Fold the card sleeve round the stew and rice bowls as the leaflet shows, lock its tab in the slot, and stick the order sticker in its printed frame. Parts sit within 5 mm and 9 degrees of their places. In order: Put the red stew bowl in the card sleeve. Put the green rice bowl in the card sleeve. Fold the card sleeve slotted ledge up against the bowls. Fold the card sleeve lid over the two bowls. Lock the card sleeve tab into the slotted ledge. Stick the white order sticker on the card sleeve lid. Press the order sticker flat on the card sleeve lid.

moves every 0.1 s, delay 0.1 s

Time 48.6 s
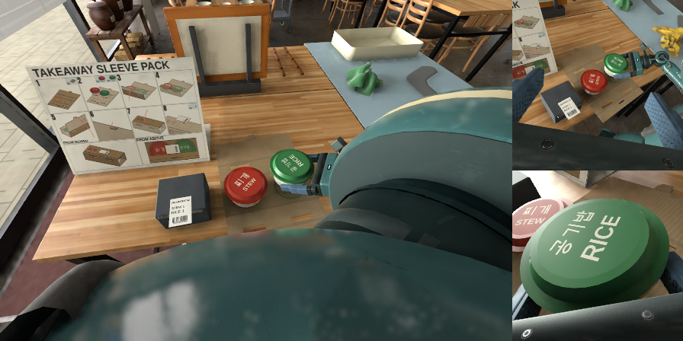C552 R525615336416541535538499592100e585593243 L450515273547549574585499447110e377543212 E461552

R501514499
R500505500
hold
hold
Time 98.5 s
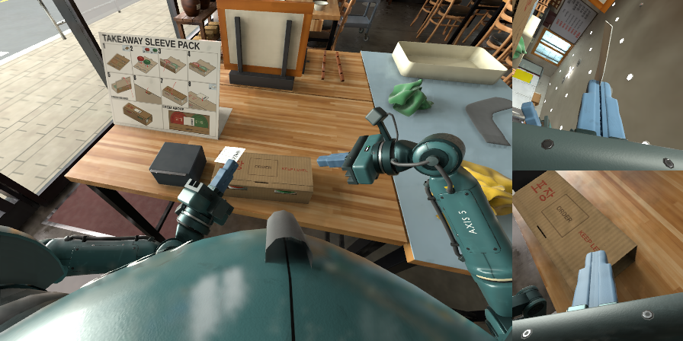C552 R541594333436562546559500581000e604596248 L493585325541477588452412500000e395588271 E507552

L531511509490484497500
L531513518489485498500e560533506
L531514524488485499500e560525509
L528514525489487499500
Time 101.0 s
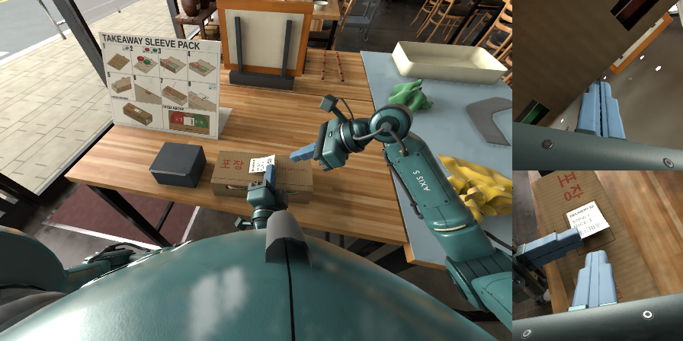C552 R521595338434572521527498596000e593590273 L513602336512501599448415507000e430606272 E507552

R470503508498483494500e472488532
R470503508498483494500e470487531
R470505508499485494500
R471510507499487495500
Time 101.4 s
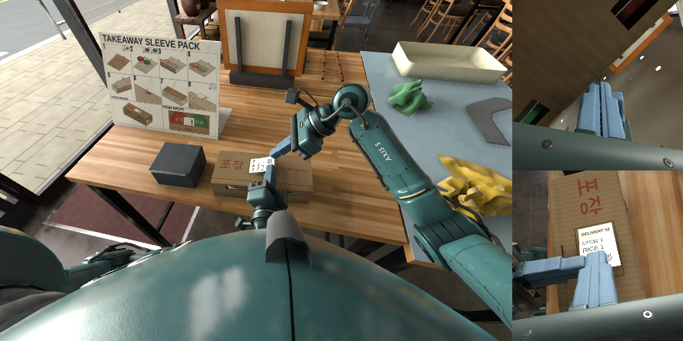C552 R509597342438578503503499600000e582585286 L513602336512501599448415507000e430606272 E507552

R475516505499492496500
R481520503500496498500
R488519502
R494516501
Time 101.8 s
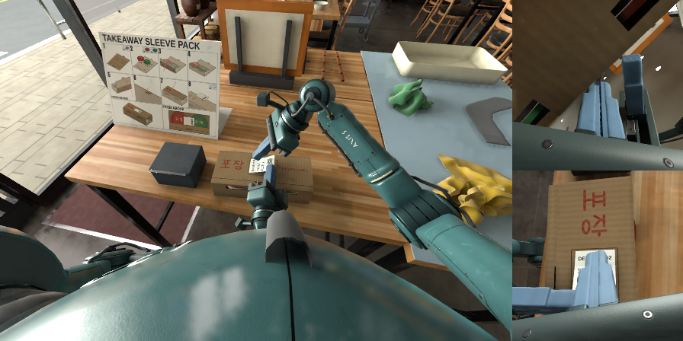C552 R499604344442581495492500600000e574584290 L513602336512501599448415507000e430606272 E507552

R498513500
R499511500
R500508500
hold
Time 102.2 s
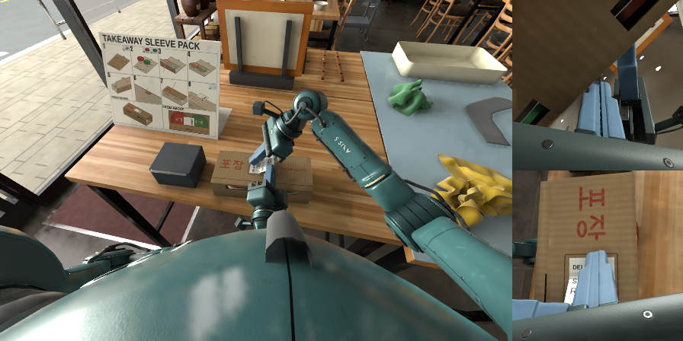C552 R498607344441581496492499600000e574585289 L512602336512501599448415507000e430606272 E507552

hold
L500500500500500500510
L500500500500500500509
hold
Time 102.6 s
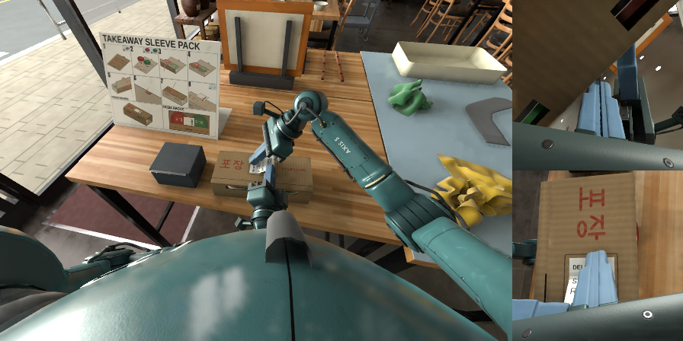C552 R498607344441581496492499600000e574585289 L512602336512501599448415507007e430606272 E507552

hold
L500500497
L498499492
L497499487
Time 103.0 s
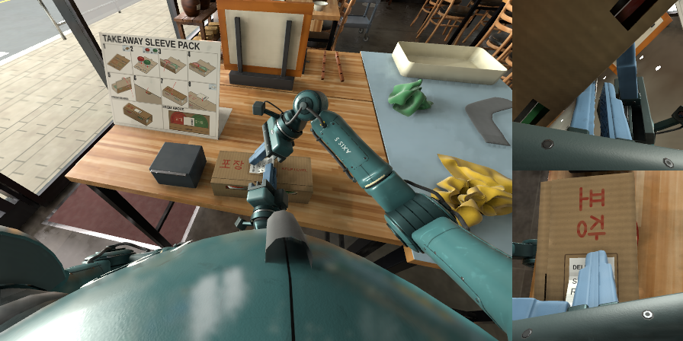C552 R498607344441581496492499600000e574585289 L513602335512501599448415507008e430607271 E507552

L496499483
L491494484
L480484489
R500504500 L471475497502500500540e472491502
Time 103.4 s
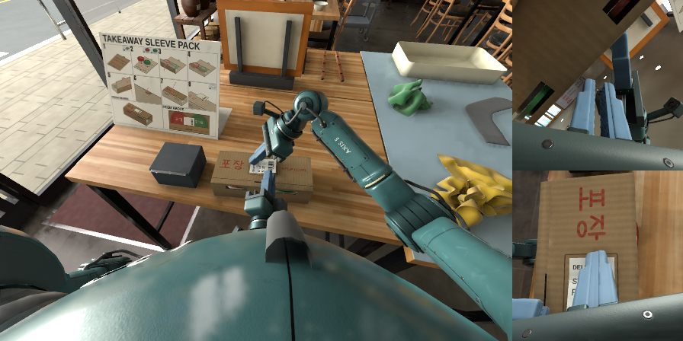C552 R498607344441581496492499600000e574585289 L509600329512501599448415507008e426607268 E507552

R501497500 L464467503504500500540e466486507
R504492498 L466464511507500502540
R510491495 L473466518512502505540
R514496494 L480471521516503507540
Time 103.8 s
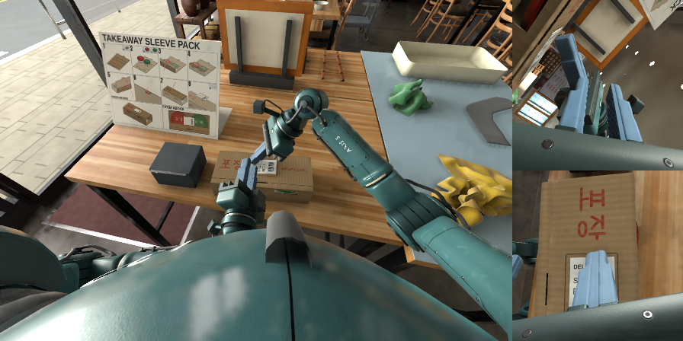C552 R499605343441581496493500600000e576584289 L496586330512494599449414501030e412600272 E507552

R514502494 L482476518517504509540
R510506495 L483480511516505511540
R505509497e502506493 L483485503514505513540
R502508499 L484490496511506515540
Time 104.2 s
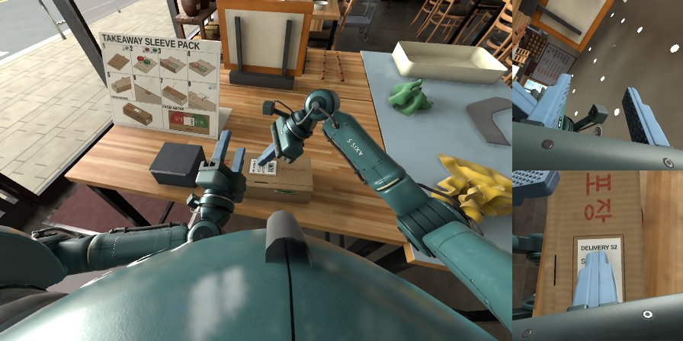C552 R504606341441581496493500600000e579586286 L488577337521473594461409483066e399590275 E507552

R500505500 L485494492509506516539
R502500500 L486497489508506517500
R505493500 L487500489507506517500
R511491499 L488501490506507517500
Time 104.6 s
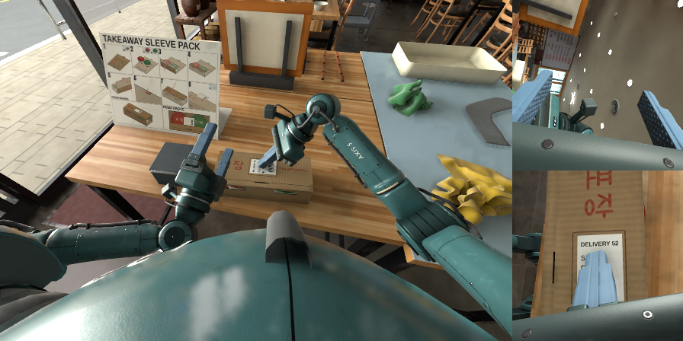C552 R505607341441581496493500600000e580586286 L482575333536468588482405473102e387579272 E507552

R516495498 L489502492505507517500
R515504498 L489503496504507518500
R508510499 L489505501503507518500
R502510500 L490506505502507517500
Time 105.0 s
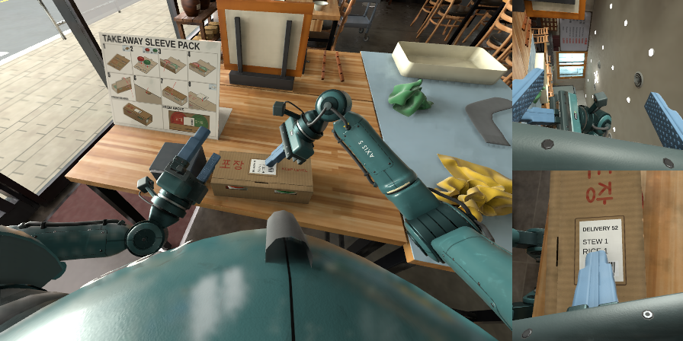C552 R511606340442581496493500600000e583586284 L477576331552473581503406467110e377566269 E507552

L491507509501507517500
R501498500 L493509513500508518500
R501487500 L493510518499508518500
R502477500500502501540 L494511521498507517500
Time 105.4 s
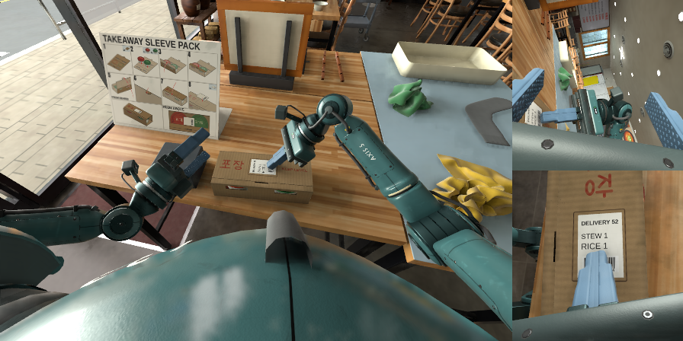C552 R511607340441581496493500600000e584586284 L474579335565487575523410464110e373555267 E507552

R506473499500505502540 L494511522498507517500
R514478497501509503540e512503491 L496508517498506513500
R521483495502514505540 L498504509
R525488493502517507540
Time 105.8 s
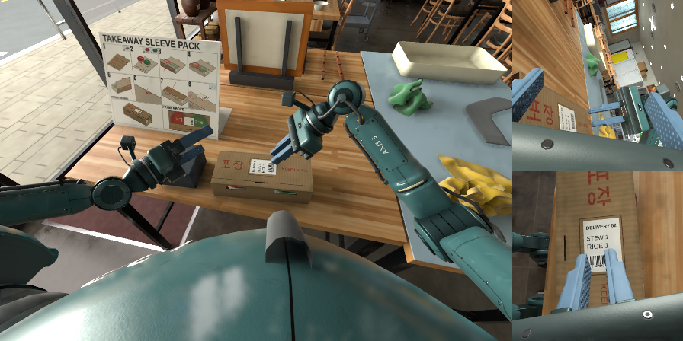C552 R515597339439579502502499600027e589586281 L472583342573503568538415463110e373552267 E507552

R526490493502518507540 L500500500
R526492494501518507540
R526492494501518507540
R527492494502517507540
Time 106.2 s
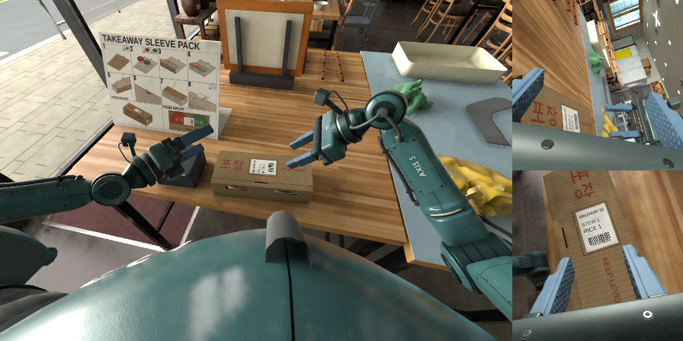C552 R526593337434572521528498596063e599590268 L472583343573503568538415464110e373552268 E507552

R527492494502517507540e516508466
R527492494502517507534e513508466
R526492494502517507500
R520494496501513505500
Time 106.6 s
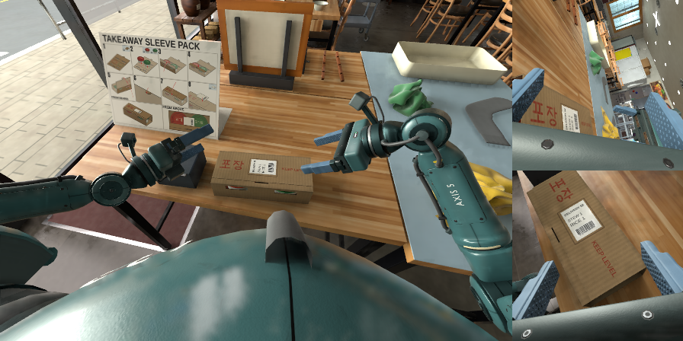C552 R537589334435564540551499586099e605593254 L472583343573503568538415464110e373552267 E507552

R509497498
R502499500500502501500
hold
hold
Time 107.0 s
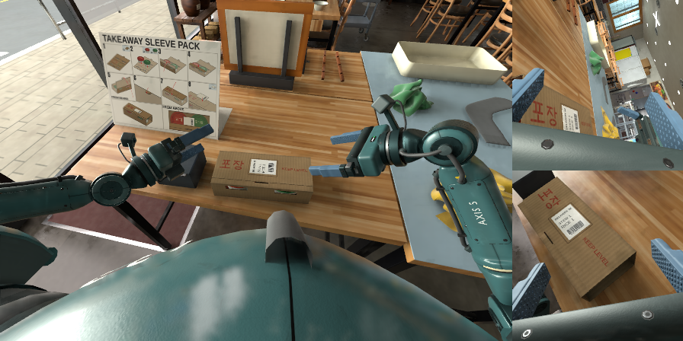C552 R541588333436562546559500581110e606593251 L472583343573503568538415464110e373552267 E507552

hold
hold
hold
hold
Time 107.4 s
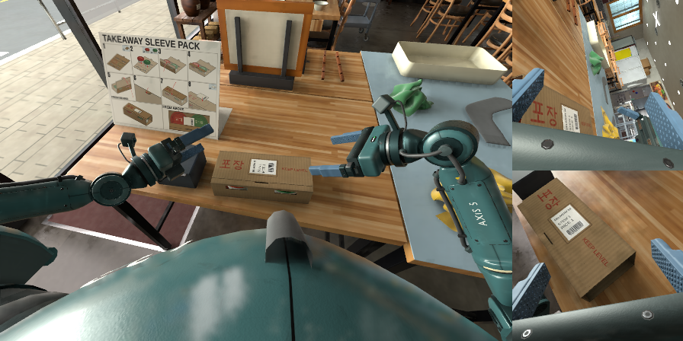C552 R541588333436562546559500581110e606593251 L472583343573503568538415464110e373552267 E507552

hold
hold
hold
hold
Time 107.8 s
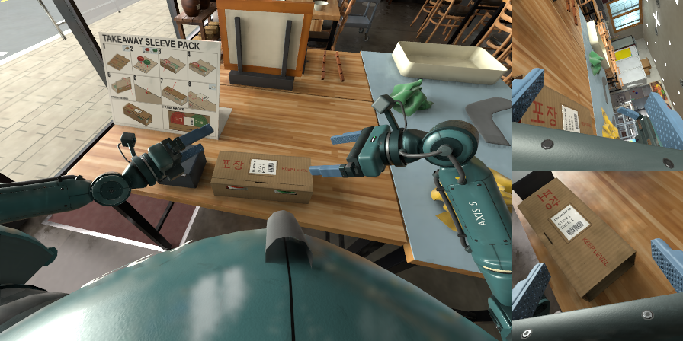C552 R541588333436562546559500581110e606593251 L472583343573503568538415464110e373552267 E507552

done
